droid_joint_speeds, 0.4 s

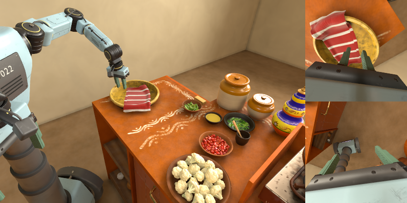R joints 105 63 -80 125 -71 105 -115, 331 -264 1148, 0 0 -100, 0 -100 0, 110. L joints 60 92 -85 121 69 -68 -73, 303 465 893, 8 11 -99, -95 31 -5, 33. Torso joints 324. Camera 631 -466 1486, -13 80 -59, 99 16 0

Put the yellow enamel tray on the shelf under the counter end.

[0.00, 0.00, 0.00, -0.01, 0.00, 0.00, 0.00, 0.00, -0.01, 0.76, -0.61, 0.18, -0.15, 1.12, 0.25, 0.67, -0.001]
